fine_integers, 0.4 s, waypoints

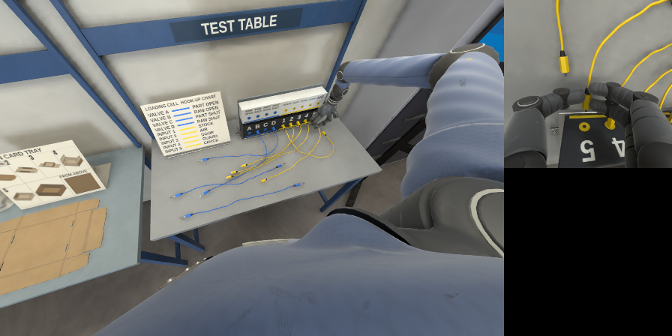R 791 -685 46, 2 15 -99, -3 99 15, 4, tips 0 -16 159, 15 9 160, -15 12 161. Base. Head -17 57. Camera 125 -31 841, 51 -15 -85, -29 -96 0
79071,-68465,4634,-424,31123,2404,380,0,-1551,15923,1517,947,16007,-1517,1210,16114,0,0,0,-2987,10009

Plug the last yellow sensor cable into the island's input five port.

79262,-68524,4434,-369,31079,2273,0,0,618,14373,1517,-733,14934,-1517,-762,14929,26,-2,10,-2968,9998
